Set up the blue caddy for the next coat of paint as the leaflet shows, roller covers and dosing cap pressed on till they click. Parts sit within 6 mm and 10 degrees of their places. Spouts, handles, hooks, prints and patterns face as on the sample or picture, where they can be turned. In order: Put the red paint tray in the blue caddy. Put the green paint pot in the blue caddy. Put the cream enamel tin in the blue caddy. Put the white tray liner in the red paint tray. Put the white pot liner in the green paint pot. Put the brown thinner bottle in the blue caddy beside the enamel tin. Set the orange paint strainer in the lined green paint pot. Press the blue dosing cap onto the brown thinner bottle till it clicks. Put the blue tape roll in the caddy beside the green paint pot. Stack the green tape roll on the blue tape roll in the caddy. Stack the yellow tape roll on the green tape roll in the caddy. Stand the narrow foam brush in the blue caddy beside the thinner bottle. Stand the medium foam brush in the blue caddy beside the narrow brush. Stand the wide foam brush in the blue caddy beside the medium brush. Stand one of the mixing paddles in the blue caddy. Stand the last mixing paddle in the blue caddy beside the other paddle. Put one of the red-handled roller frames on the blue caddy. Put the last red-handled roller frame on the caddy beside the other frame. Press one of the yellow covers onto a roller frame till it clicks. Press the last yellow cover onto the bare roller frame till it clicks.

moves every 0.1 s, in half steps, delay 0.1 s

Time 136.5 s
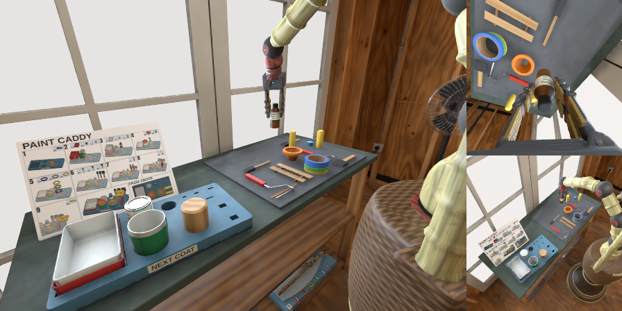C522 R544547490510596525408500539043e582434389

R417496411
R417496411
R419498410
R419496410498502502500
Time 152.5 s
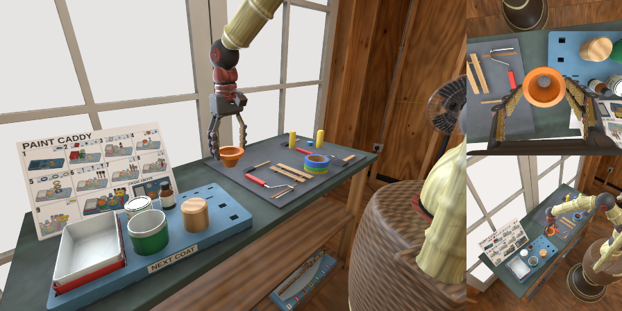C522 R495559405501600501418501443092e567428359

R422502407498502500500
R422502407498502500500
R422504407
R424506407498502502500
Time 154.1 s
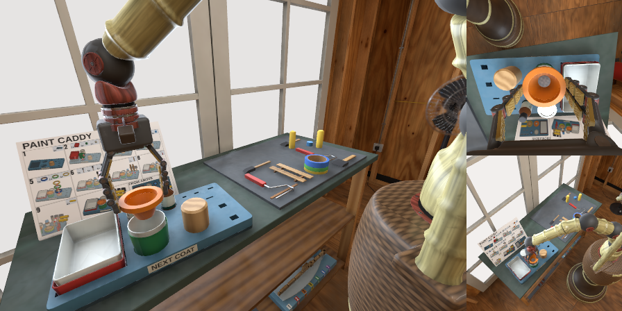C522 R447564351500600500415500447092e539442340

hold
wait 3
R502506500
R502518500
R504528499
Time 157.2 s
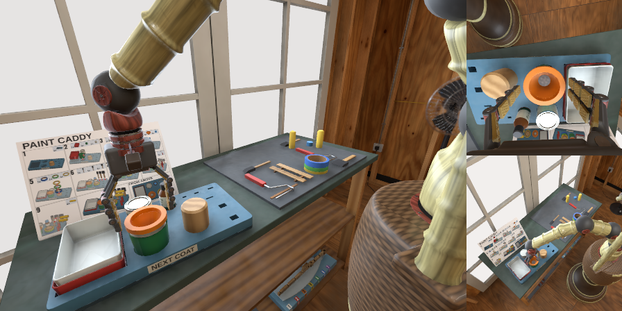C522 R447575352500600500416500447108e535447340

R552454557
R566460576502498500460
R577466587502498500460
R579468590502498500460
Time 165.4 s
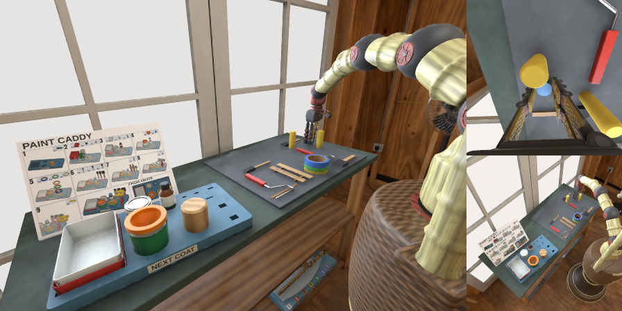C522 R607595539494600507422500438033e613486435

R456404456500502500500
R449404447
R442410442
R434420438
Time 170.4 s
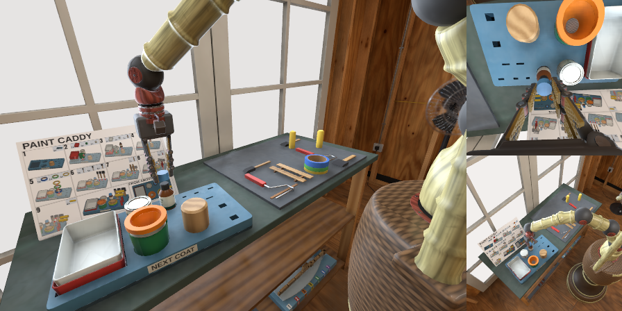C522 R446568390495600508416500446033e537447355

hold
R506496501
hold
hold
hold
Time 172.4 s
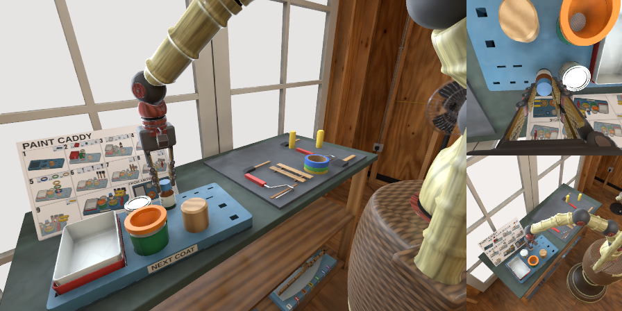C522 R446576390495600508416500446033e535450356

R504500499
R504506499
R506512499
R507518496
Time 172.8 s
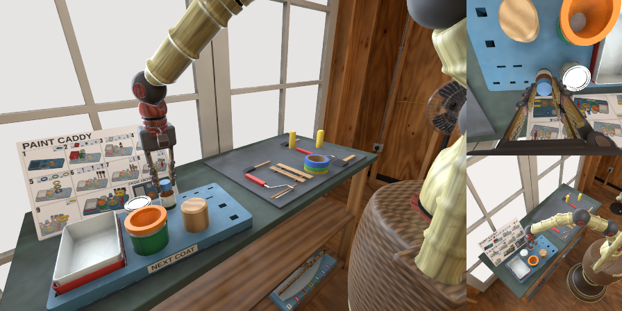C522 R446577390495600508416500446033e535451356

R507524496
R507528496
hold
hold
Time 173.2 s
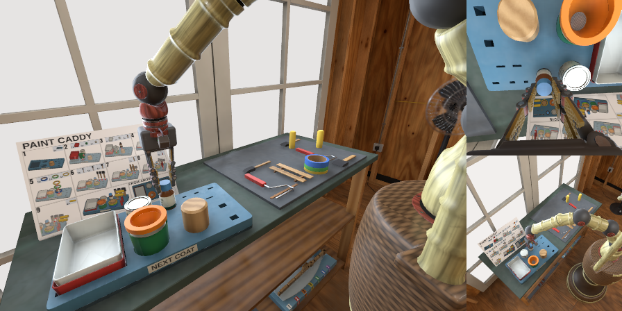C522 R446577390494599508416499446033e534451356

R507518496
R507510496
R505502497
R504496497498502498512
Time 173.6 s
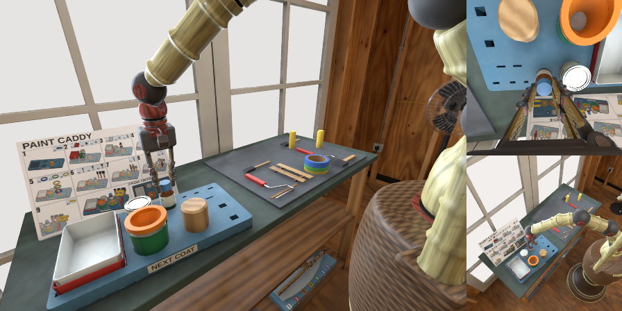C522 R446577390495600508416500446033e534451356

R504494497
R505494497500500500500
hold
hold
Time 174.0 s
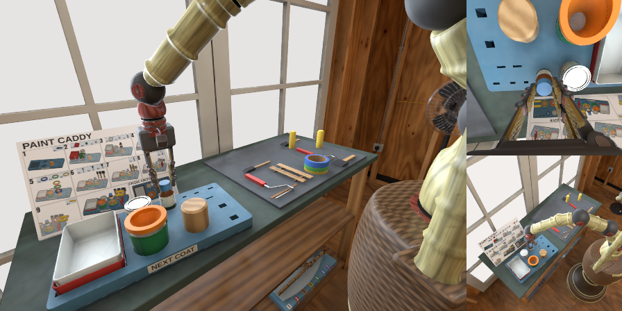C522 R446577390496600508415501447039e534451356

hold
R502496500
hold
hold
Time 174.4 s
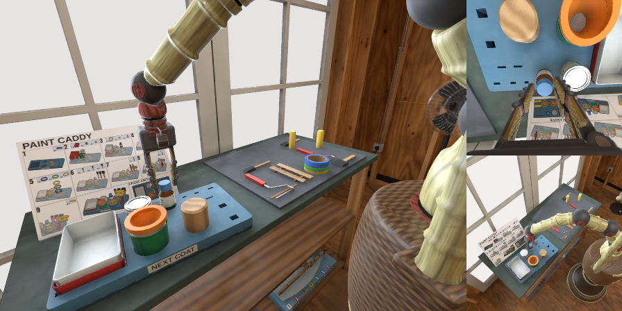C522 R446577390496600508415500447046e535451356

hold
R504480499
R504466499
R502454500
R506458499
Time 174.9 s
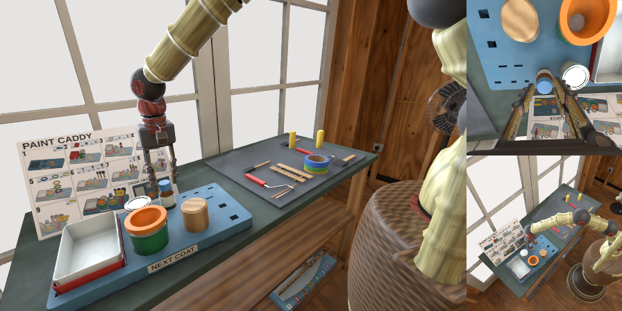C522 R446573390495600508415500447046e536448356

R515470505
R533486514500500500540
R563498530498498500540
R588498542498498500540
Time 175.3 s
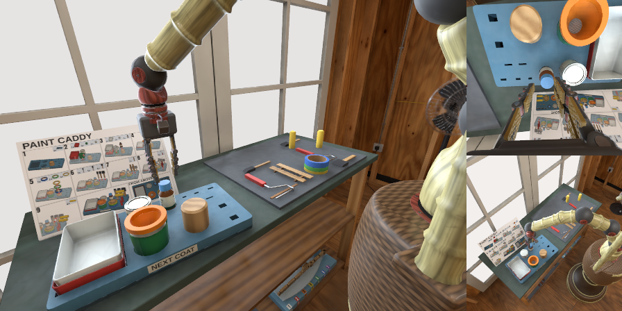C522 R450569392495600508416500446046e541444357

R604494551498498498540
R608494552500498498540
R609496554500498498540
R608498552500498498540
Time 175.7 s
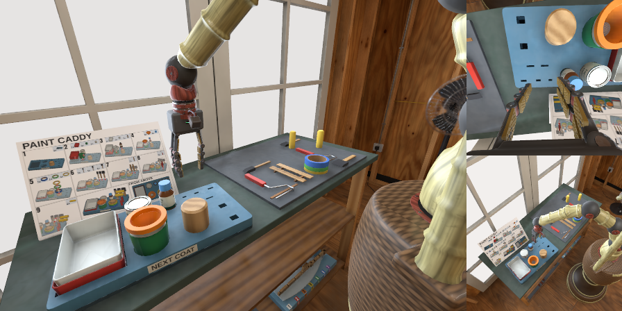C522 R470568402495600506416499445068e553437360

R611498553499498496540
R611498553499498496532
R611498553
R609496554500498498500
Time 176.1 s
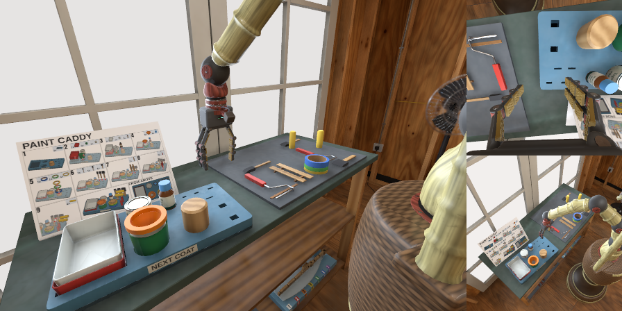C522 R492569412496600505417500444104e564432364

R611496553500498498500
R611496553499498496500
R611496553499498496500
R609498554
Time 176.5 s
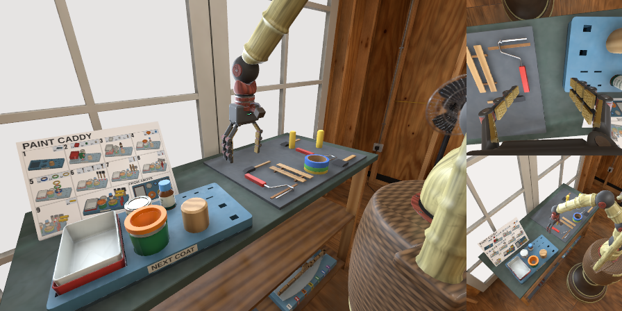C522 R514568423497600504418499443114e575429367

R609500554500498498500
R611502553499498496500
R611506555499498496500
R611512553499498496500
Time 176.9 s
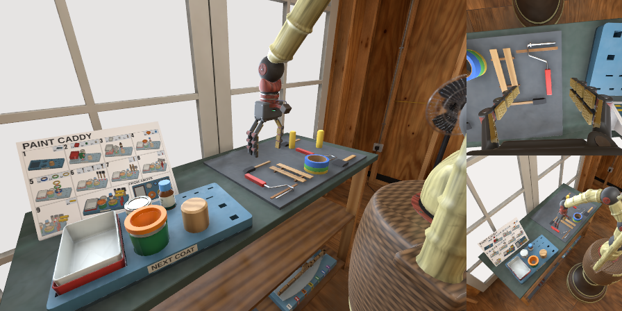C522 R535569434497600503419499441114e584427372

R609516554500498498500
R609518554500498498500
R609522554499498496500
R606526552501498496500
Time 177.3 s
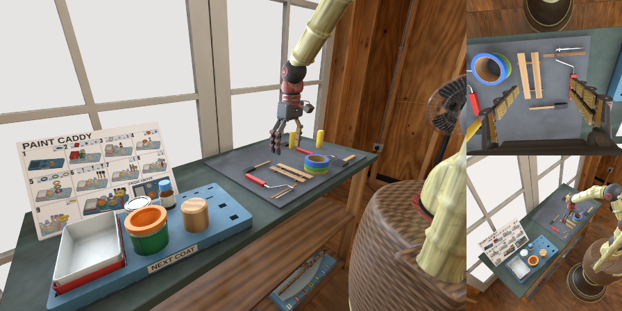C522 R557573444498600501420499440114e592429378

R604530553501498496500
R604534551
R597532548500498498500
R586528544500498498500
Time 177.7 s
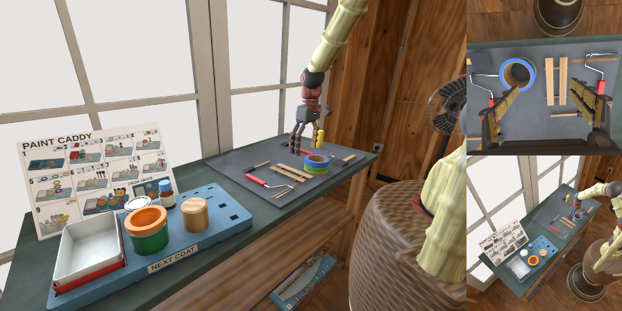C522 R577580454499600500421499439114e599433387

R566520534
R545514520502498498500
R524506509
R511500504
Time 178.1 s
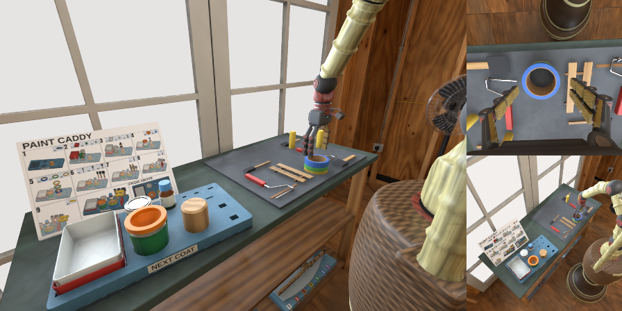C522 R589584460499600500422499438114e603436392

R504498501
Re494500520
hold
hold
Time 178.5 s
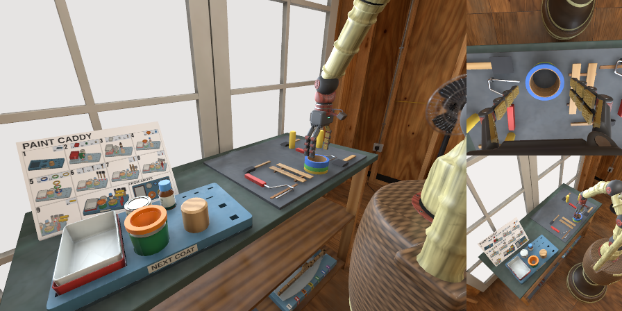C522 R590584461500600500422500437114e603435393

hold
hold
hold
R500498498
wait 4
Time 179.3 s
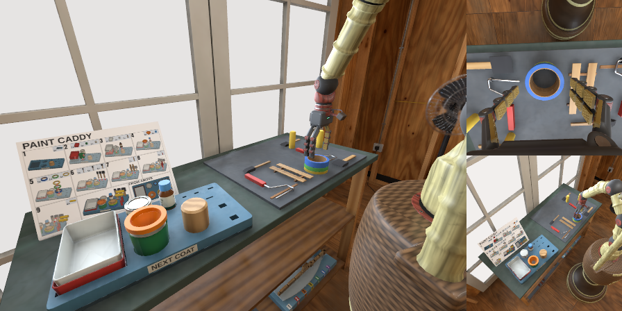C522 R589584461500600500422500437114e602435393

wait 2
R502508498
R501520496
R501534496
R500538498
R502534500
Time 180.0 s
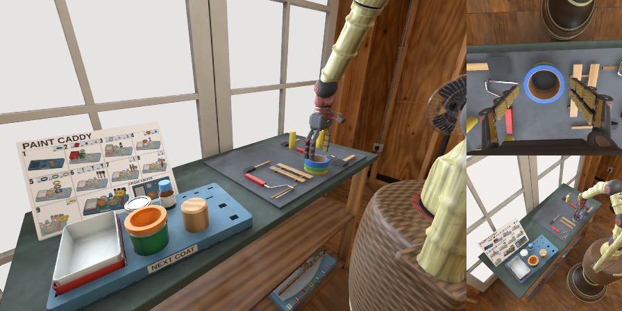C522 R589589460500600500422500438114e602439396

R502524498500500500500
R502510498
hold
hold
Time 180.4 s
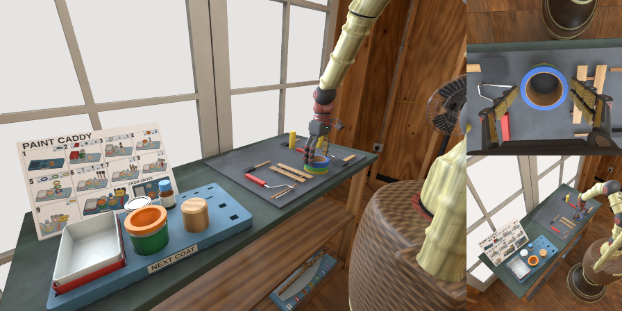C522 R589594460500600500422500438114e601441398

R502496498500500500480
hold
hold
hold
hold
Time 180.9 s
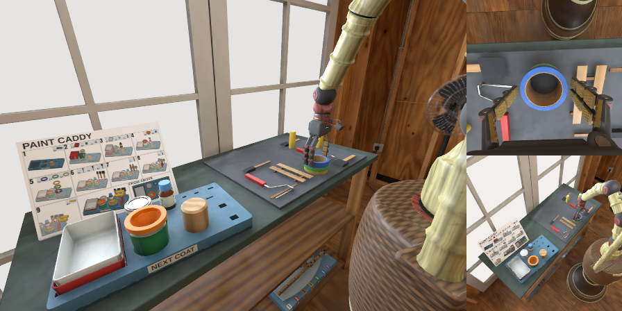C522 R589594460500600500422500438112e601441398

hold
hold
hold
hold
